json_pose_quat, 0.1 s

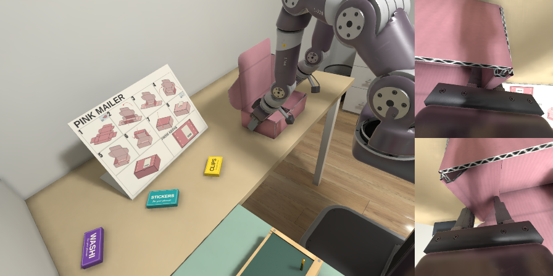R 495 -100 60, 54 5 -84, -4 100 3, 44. L 485 110 26, 50 7 -86, -4 100 5, 15. Base. Camera 12 692 605, 62 -46 -64, -68 -72 -15
{"right": {"position": [0.495, -0.100, 0.060], "rotation": [0.282, -0.015, 0.959, 0.020], "gripper": 0.044}, "left": {"position": [0.485, 0.110, 0.026], "rotation": [0.259, -0.013, 0.965, 0.030], "gripper": 0.015}, "base": [0.000, 0.000, 0.000]}

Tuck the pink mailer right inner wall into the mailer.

{"right": {"position": [0.499, -0.101, 0.044], "rotation": [0.270, -0.019, 0.963, 0.006], "gripper": 0.041}, "left": {"position": [0.486, 0.112, 0.017], "rotation": [0.267, -0.011, 0.963, 0.041], "gripper": 0.010}}
